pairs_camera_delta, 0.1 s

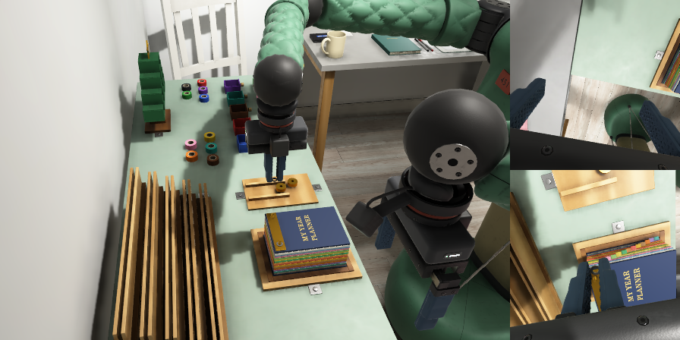R 39 9 857, 0 78 62, 99 -10 12, 11. L 184 132 524, 0 78 62, -16 -62 77, 110. Camera 684, 1 -78 -62

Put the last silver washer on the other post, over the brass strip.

R: position x=-2 y=+34 z=-23 rotation rx=-0.3 ry=-0.2 rz=+0.2 grip=-11 | L: position x=+0 y=+0 z=+0
